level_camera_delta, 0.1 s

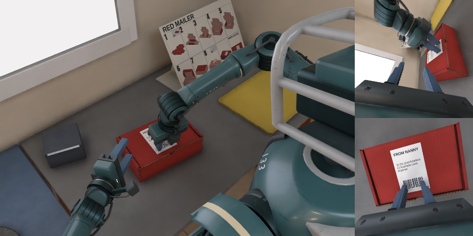R -47 750 661, -14 97 21, 84 0 55, 34. L -148 662 560, 29 7 95, 8 99 -9, 50. Base. Camera 836, -1 69 72, 100 1 0

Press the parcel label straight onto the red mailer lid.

R501506500499500499500 L500500501500500500500 B500500500
